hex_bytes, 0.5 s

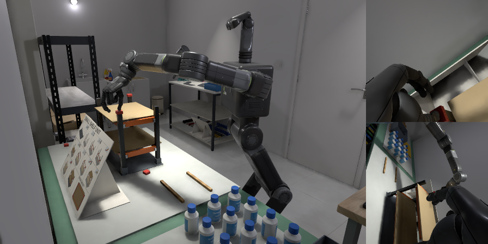R -49 189 1592, -42 84 -35, 19 -30 -94, 96, tips 15 -12 123, 23 106 124, 7 106 125, -10 40 66, -21 39 59. L -301 263 1035, 1 100 0, 84 -1 54, 32, tips 16 -23 124, 24 -70 125, 6 -70 125, -10 -40 66, -21 -39 59. Base. Camera 598, 0 30 95, 100 0 0

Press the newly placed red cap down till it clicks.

8027FC7FF8008008000008008008008008008008008008008008008008008008007FB8F6817800800800AAA7F17ED7FF800800800800800800800800800800800800800800800
